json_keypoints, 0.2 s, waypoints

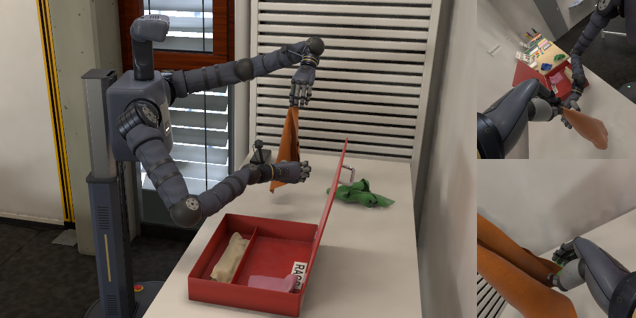R 599 -22 976, 39 90 -21, 92 -37 10, 28, tips 15 25 124, 21 68 126, 4 68 126, -13 69 122, -28 71 109. L 574 17 1191, -14 -10 -98, 27 95 -14, 0, tips 15 -42 125, 22 -52 126, 4 -51 126, -12 -47 122, -28 -49 110. Base. Camera 482 -1881 1747, -5 92 -38, 100 6 0
{"right": {"points": [552.4, -130.1, 1001.7, 576.9, -13.4, 973.9, 621.1, -31.4, 978.8], "thumb": [14.6, 25.1, 124.1], "index": [21.0, 68.0, 125.5], "middle": [4.2, 68.2, 125.6], "ring": [-12.8, 69.1, 121.5], "little": [-27.8, 70.8, 109.4]}, "left": {"points": [590.1, 30.0, 1309.0, 576.3, 27.0, 1189.4, 571.0, 7.9, 1192.2], "thumb": [15.2, -42.4, 125.0], "index": [22.5, -52.3, 126.3], "middle": [4.4, -51.4, 125.7], "ring": [-12.5, -46.7, 122.0], "little": [-27.9, -49.4, 109.6]}, "base": [0.0, 0.0, 0.000]}

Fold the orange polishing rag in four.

{"right": {"points": [552.2, -130.0, 1001.7, 581.6, -15.3, 974.4, 615.9, -29.3, 978.2], "thumb": [15.6, 29.1, 123.1], "index": [21.0, 65.0, 124.5], "middle": [4.2, 66.2, 124.5], "ring": [-12.8, 62.1, 121.5], "little": [-27.8, 63.8, 109.4]}, "left": {"points": [589.8, 30.2, 1309.0, 576.0, 27.2, 1189.4, 570.7, 8.1, 1192.1], "thumb": [17.1, -65.0, 115.5], "index": [19.9, -38.2, 120.4], "middle": [4.8, -44.5, 122.4]}}
